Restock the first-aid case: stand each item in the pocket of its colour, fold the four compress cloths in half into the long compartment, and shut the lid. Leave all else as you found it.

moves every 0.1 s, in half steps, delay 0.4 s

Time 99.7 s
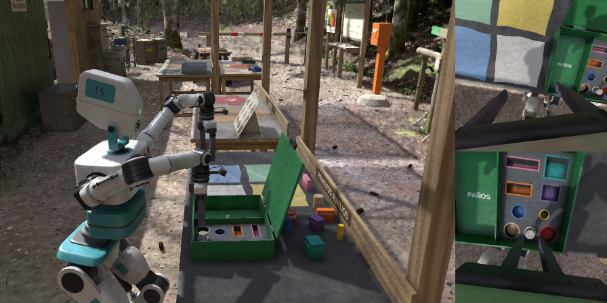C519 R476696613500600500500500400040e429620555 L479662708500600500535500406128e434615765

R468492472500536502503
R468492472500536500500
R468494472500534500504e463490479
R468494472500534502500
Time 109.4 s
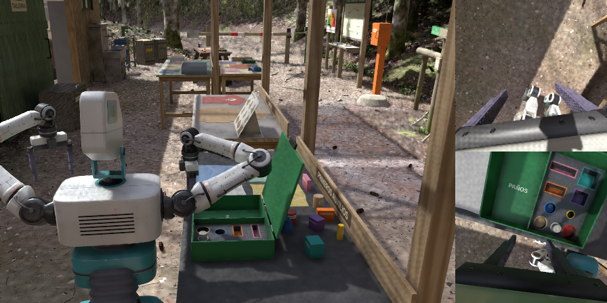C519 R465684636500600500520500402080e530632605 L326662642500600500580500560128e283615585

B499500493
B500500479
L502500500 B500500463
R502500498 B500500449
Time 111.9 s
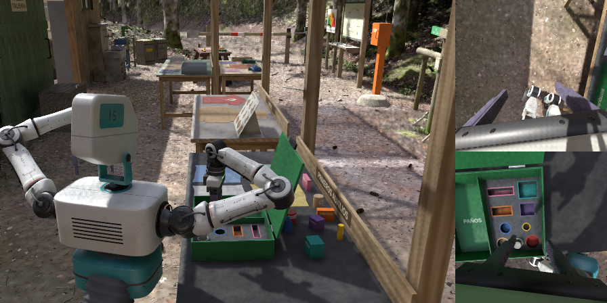C519 R490685600500600500484500401080e541636549 L363662656500600500596500527128e302615616

Re504522515
R521506483500510500500
R552514460500522500500
R570520445500530500500
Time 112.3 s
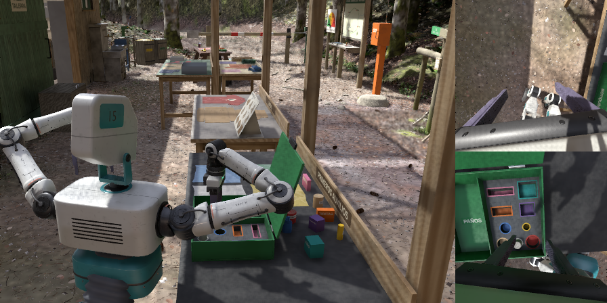C519 R491684600500600500483500401080e542641552 L363662656500600500596500527128e302614616

R572520445500532500500
R552516460500524500500
R526510478500512500500
R514506488500506500500
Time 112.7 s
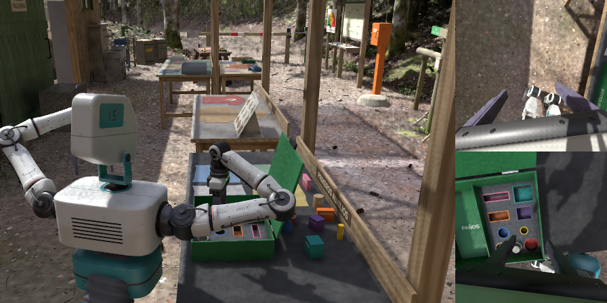C519 R496686596500600500475500403080e544648546 L363662656500600500596500527128e302614616

R514504490498506498500
R514502490498506498500
R512502492500506500500e498504487
R512502492500504500500e496504485
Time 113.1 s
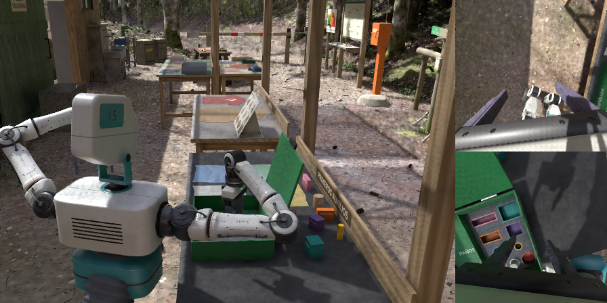C519 R507689587499600501459500409080e543656530 L363662656500600500596500527128e302614616

R512502490500504500500e494494477 Le500498498
R512504490500506500500e492494474
R514504488500506500500e490494474
R514502490500506500500e492496478
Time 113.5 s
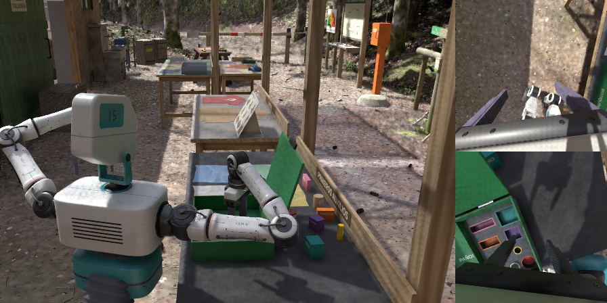C519 R510690585500600500455500411080e543657527 L363662656500600500596500527128e302614616

R516502491500506500500
R535510474500516500500
R558518455500526500500e462490412
R570520445500532500500e448472402
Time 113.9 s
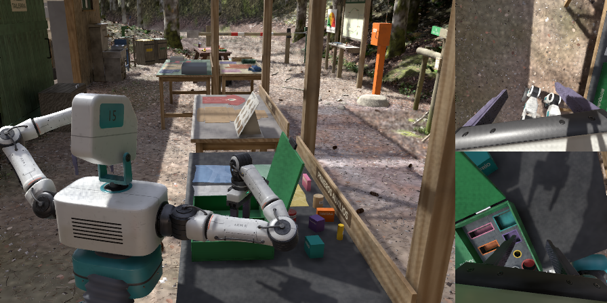C519 R513691583500600500451500413080e541657522 L363662656500600500596500527128e302614616

R574520446500532500500e439454406
R577514456504532499500e437446420
R581508467509532497500e449462444
R583502478513532498500
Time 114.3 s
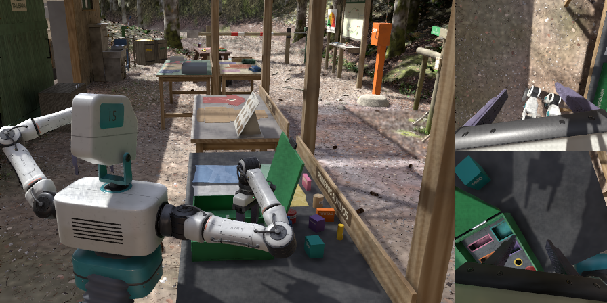C519 R521693577499600500441500419080e537656510 L363662656500600500596500527128e302614616

R586500484514532498500
R587500489516532499500
R587500489516532499500
R587498489515532496500
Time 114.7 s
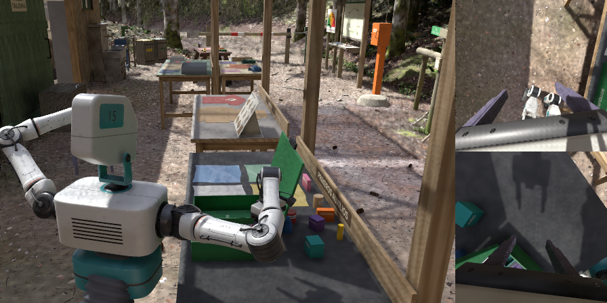C519 R537696567500600503423502436080e524646494 L363662656500600500596500527128e303614616

R585498490515532496500e500510498
R577496501518530499500e508518503
R565494513520526501500
R547492522524524504500
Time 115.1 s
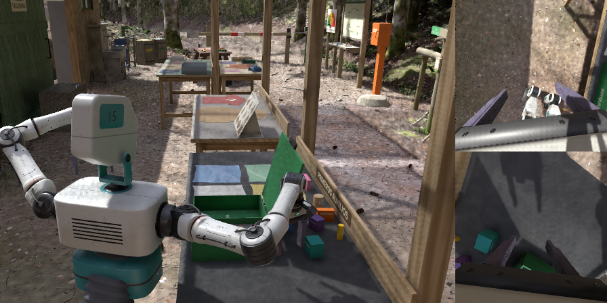C519 R557696564502599515410508457080e520646490 L363662656500600500596500527128e303614616

R534492528527520507500
R526490535529518507500
R524490539531518507500
R523488541531518507500
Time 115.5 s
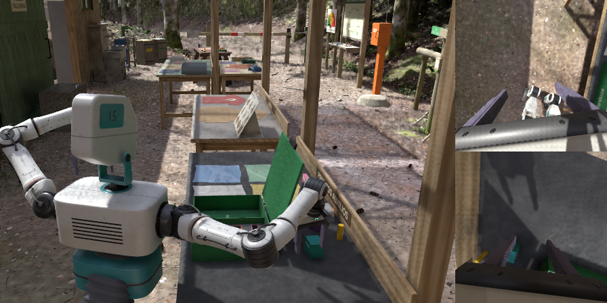C519 R573695564506596527403512480080e522649491 L363662656500600500596500527128e303614616

R524486539529518509500
R523486541529516509500
R524488539529516507500
R516492523519512505500
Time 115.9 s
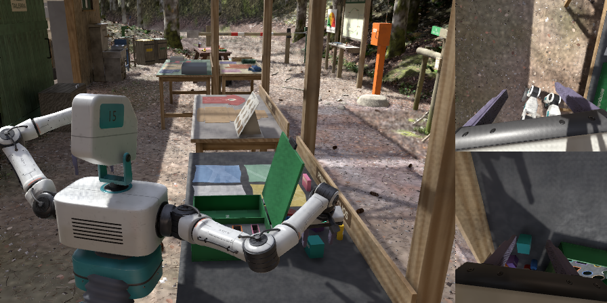C519 R580693571506588547400509497080e522652491 L363662656500600500596500527128e302614616

hold
hold
hold
hold
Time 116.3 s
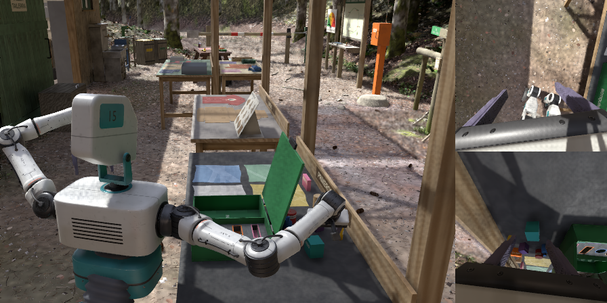C519 R585690580508576564401501511080e523656491 L363662656500600500596500527128e302614616

R499514520486492498500
R496526538474484498497
R496532546468480499500
R496530544468482499500
R496530544470482499500
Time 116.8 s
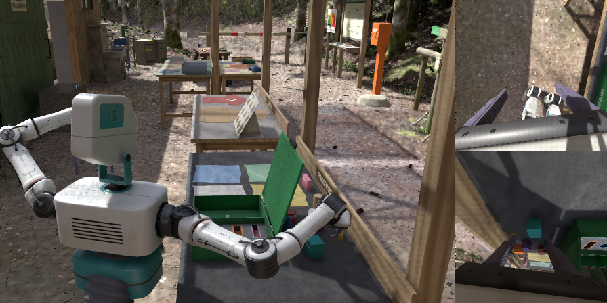C519 R586690581508574566401500513080e523657491 L363662656500600500596500527128e302614616

R497530542470482499500
R497532538470482499500
R497532532472484499500
R498532524482490499500
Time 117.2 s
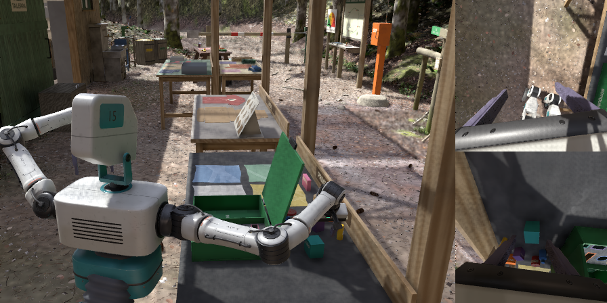C519 R585696589501587549400502499077e533653504 L363662656500600500596500527128e303614616

R499530518494498499497
R500530512
R501532508
R501532508
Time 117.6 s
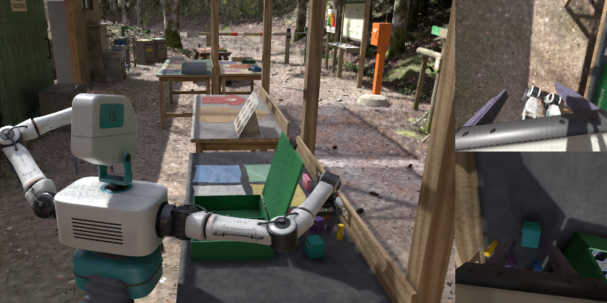C519 R585703598496596528401500485077e541656522 L363662656500600500596500527128e302614616

R499530506
R499518504
hold
hold
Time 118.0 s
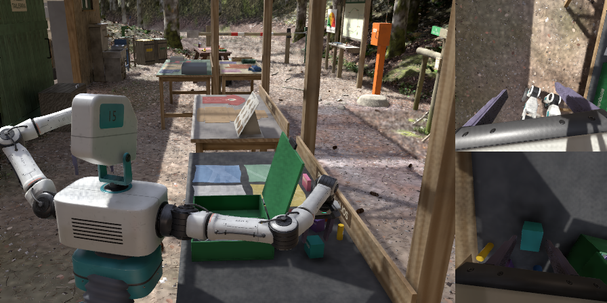C519 R585710601496597525401500484077e542657525 L363662656500600500596500527128e302614616

hold
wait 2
R500500500500500500497
hold
hold
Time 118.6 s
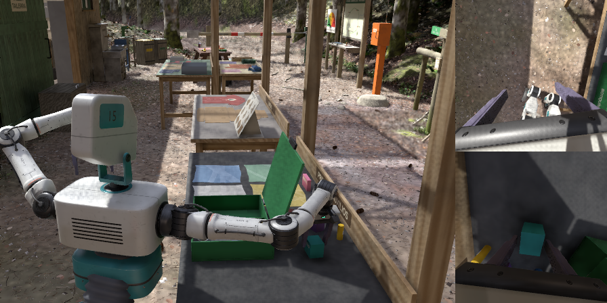C519 R585714602496597526401500485074e542657525 L363662656500600500596500527128e302614616

R500500500500500500497
hold
R500500500500500500497
hold
R500500500500500500497
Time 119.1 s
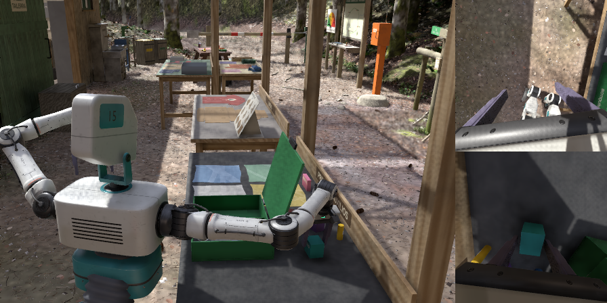C519 R585714602496597526401500485068e542657525 L363662656500600500596500527128e302614616

hold
R500500500500500500497
hold
R500500500500500500497
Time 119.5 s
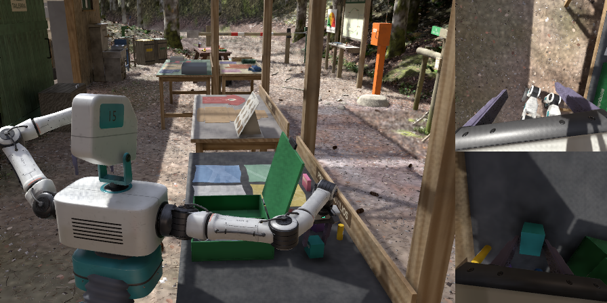C519 R585714602496597526401500485062e542657525 L363662656500600500596500527128e303614616

hold
R500500500500500500497
hold
R500500500500500500497
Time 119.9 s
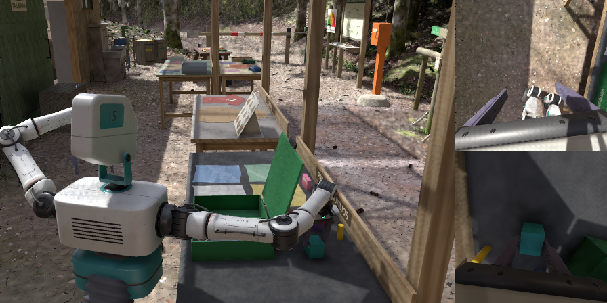C519 R585714602496597526401500485056e542657525 L363662656500600500596500527128e303614616

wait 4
R500476498
R499454492
R494450466500502500500
R487458437500506500500e483488444
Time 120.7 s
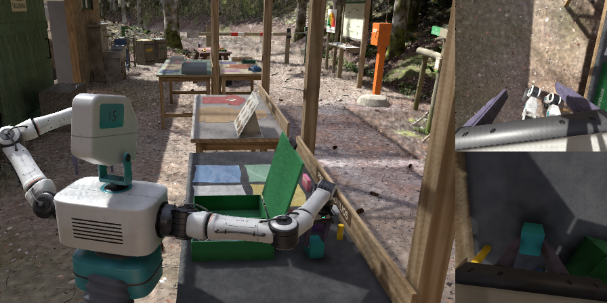C519 R585714602496597526401500485053e542657525 L363662656500600500596500527128e303614616

R484464418500508500500e474484429
R483468412500508500500e468484426
R481472411500508500500e464488427
R474474416500508502500e459490430
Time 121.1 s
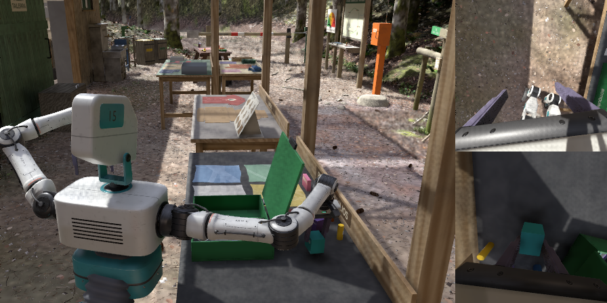C519 R584707599496597526401500485053e541656523 L363662656500600500596500527128e302614616

R452474437500506502500
R430474461
R416478481
R410482495
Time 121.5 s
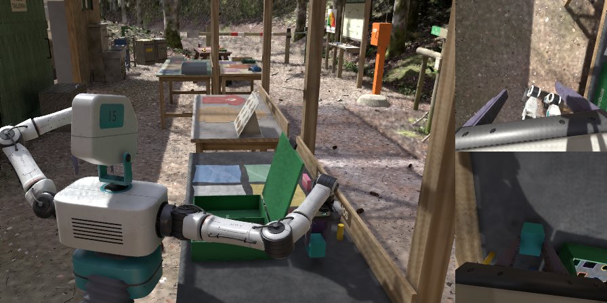C519 R580700580499597526400501492053e534653506 L363662656500600500596500527128e303614616

R407482500e473500471
R404482502e476502476
R406482502e477502478
R410482507500500502500e485504483
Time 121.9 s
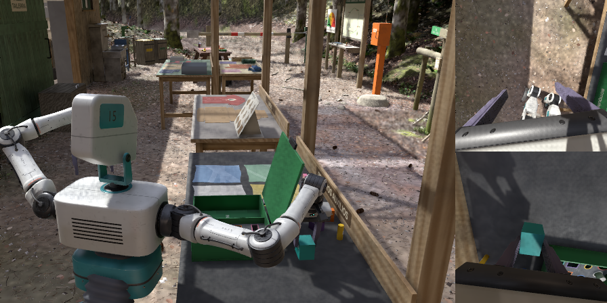C519 R566695570499597526400501494053e525651494 L363662656500600500596500527128e303614616

R425486526
R443490549
R466494569
R487496577
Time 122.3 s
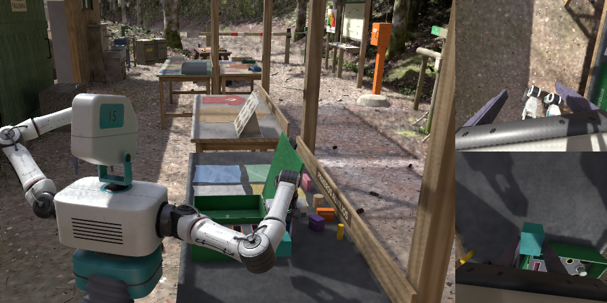C519 R546691570500597526400501494053e519651487 L363662656500600500596500527128e303614616

R494498580
R494500580
R497506579
R498514571
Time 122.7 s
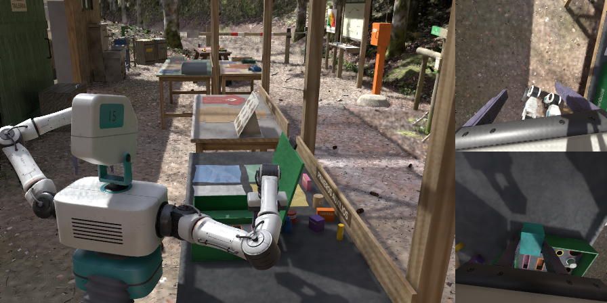C519 R533689579499597525400501495053e524649493 L363662656500600500596500527128e303614616

R498526548
R498534526
R498540510
R500542502
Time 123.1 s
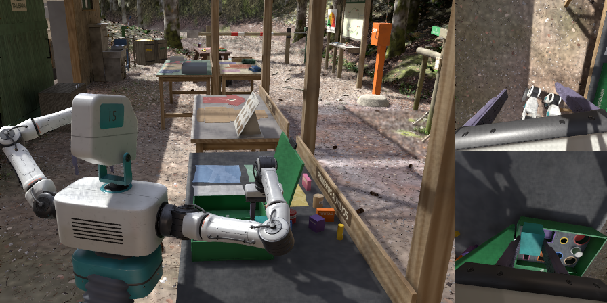C519 R532689597498597525400500494053e536650510 L363662656500600500596500527128e303614616

R500544500
R500540500
R500524500
hold
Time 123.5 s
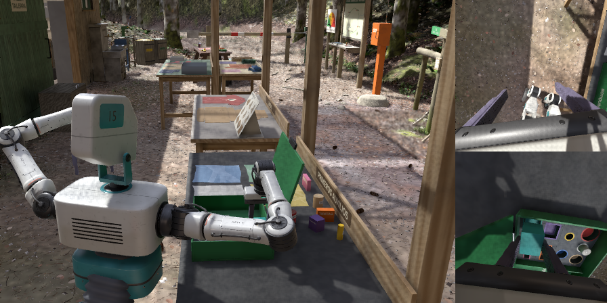C519 R532697604499597525400500494053e538651515 L363662656500600500596500527128e302614616

hold
R500498498
hold
R500504500500502500500
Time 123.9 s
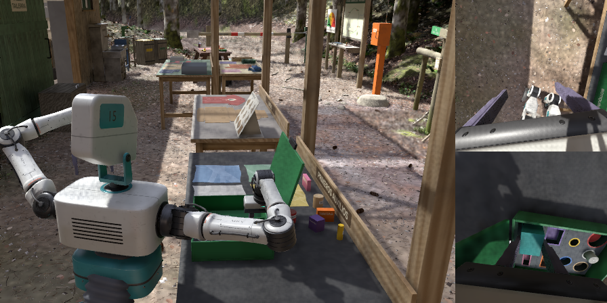C519 R532705604499597526400500494053e537650513 L363662656500600500596500527128e302614616

R500508502
R500510500
R500510500
R500510500
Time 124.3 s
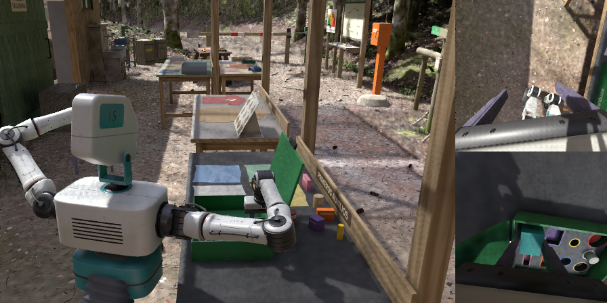C519 R532705604499597526400500495053e537650513 L363662656500600500596500527128e302614616

R500510500e500506498
R500508500
R500508500
R500510500
